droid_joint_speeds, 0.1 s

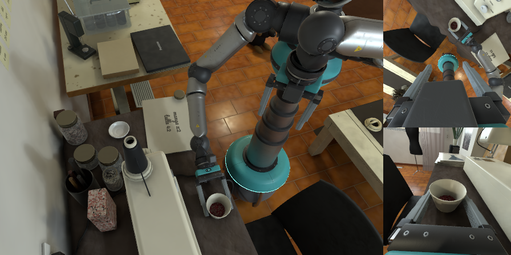R joints 26 36 -52 78 -35 10 -103, 534 -76 25, 72 64 -26, 67 -75 0, 71. L joints 128 10 -102 73 127 -97 61, 400 -17 395, 0 0 -100, 0 -100 0, 80. Torso joints 275. Camera 844 -44 895, -53 -24 -82, -44 90 2

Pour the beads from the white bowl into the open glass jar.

[0.00, 0.00, 0.00, 0.00, 0.00, 0.00, 0.00, 0.26, 0.00, 0.00, 0.00, 0.00, 0.00, 0.00, 0.00, 0.00, 0.000]
